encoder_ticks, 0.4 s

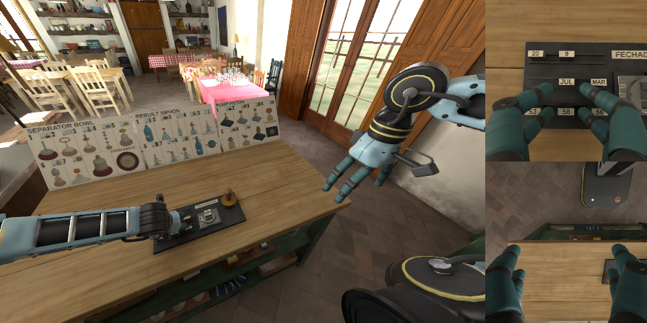R joints 46 123 -24 130 -56 94 111, 280 -384 316, 0 0 -100, 0 100 0, 112, tips 19 -66 131, 19 66 131, -19 66 131, -19 -66 131. L joints 99 27 -124 107 -122 58 4, 509 86 60, 45 0 -89, -1 -100 0, 33, tips 19 24 131, 19 -24 131, -19 -24 131, -19 24 131. Torso joints 716. Base. Camera 132 -34 607, 72 -29 -63, -38 -93 0
2568,3450,1772,3527,1411,3117,3316,112,19,-66,131,19,66,131,-19,66,131,-19,-66,131,3180,2352,643,3266,664,2705,2096,33,19,24,131,19,-24,131,-19,-24,131,-19,24,131,716,0,0,2048

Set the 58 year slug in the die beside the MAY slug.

2568,3450,1772,3527,1411,3117,3316,112,19,-66,131,19,66,131,-19,66,131,-19,-66,131,3163,2347,637,3258,645,2698,2106,32,19,25,131,19,-24,131,-19,-25,131,-19,25,131,716,0,0,2048
